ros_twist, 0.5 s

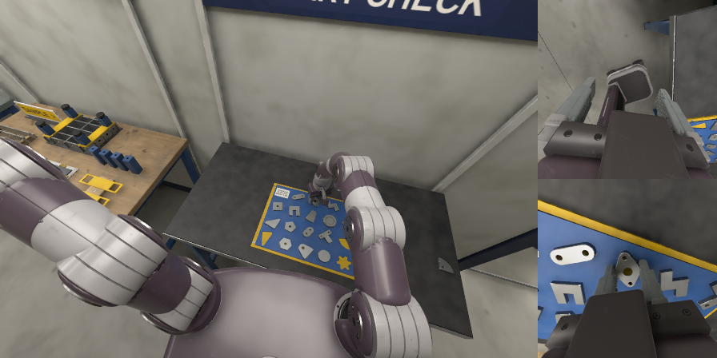R 553 -138 27, 1 1 -100, 34 -94 0, 37. L 169 461 195, 0 0 -100, 84 -54 0, 94. Base. Camera 16 11 882, 59 8 -80, 13 -99 0

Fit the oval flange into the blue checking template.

right_twist: {linear: {x: 0.000, y: 0.000, z: 0.000}, angular: {x: 0.00, y: 0.00, z: 0.00}}
right_gripper: {position: 0.047}
left_twist: {linear: {x: 0.000, y: 0.000, z: 0.000}, angular: {x: 0.00, y: 0.00, z: 0.00}}
left_gripper: {position: 0.094}
cmd_vel: {linear: {x: 0.000, y: 0.000}, angular: {z: 0.000}}
